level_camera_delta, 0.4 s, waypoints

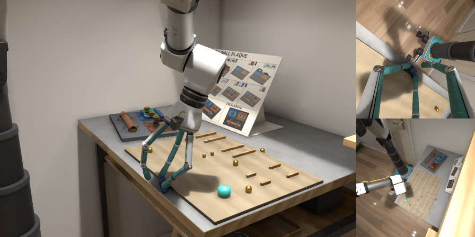R -49 378 742, -38 92 2, -63 -27 73, 35, tips 0 -24 200, 21 12 200, -21 12 199. Base. Camera 406, 0 29 96, 100 1 0

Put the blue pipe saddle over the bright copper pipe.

R500502500500500500476t500506499i493496499m506496499 B500500500
